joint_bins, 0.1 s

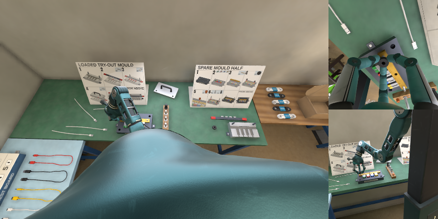R joints -15 23 79 40 -99 98, 480 178 72, 0 0 -100, 25 -97 0, 20, tips 0 -18 151, 16 9 151, -16 9 151. Torso joints 795. Base. Camera 92 -15 821, 45 -11 -89, -24 -97 0

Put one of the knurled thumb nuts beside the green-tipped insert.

128 128 127 128 129 127 9 128 128 128 128 128 128 129 128 128 128 128 128 128
